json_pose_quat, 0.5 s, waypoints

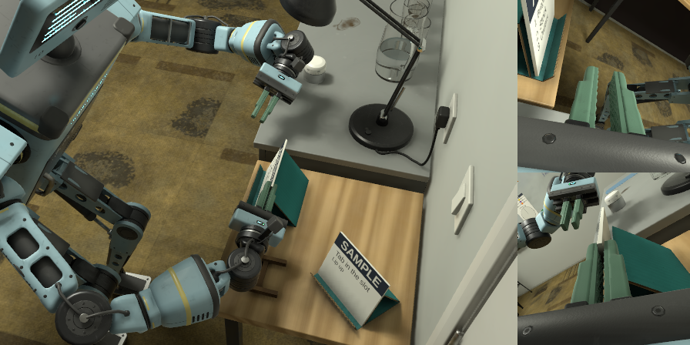R 570 1 877, 1 100 6, 94 1 -34, 4. L 491 209 892, -24 -89 -38, -92 9 38, 13. Base. Camera 739 -750 1807, -17 64 -75, 97 26 1
{"right": {"position": [0.570, 0.001, 0.877], "rotation": [0.592, -0.564, -0.392, -0.422], "gripper": 0.004}, "left": {"position": [0.491, 0.209, 0.892], "rotation": [0.503, 0.631, -0.540, 0.239], "gripper": 0.013}, "base": [0.000, 0.000, 0.000]}

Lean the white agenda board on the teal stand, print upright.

{"right": {"position": [0.572, 0.002, 0.871], "rotation": [0.591, -0.565, -0.389, -0.424], "gripper": 0.030}, "left": {"position": [0.490, 0.209, 0.892]}}
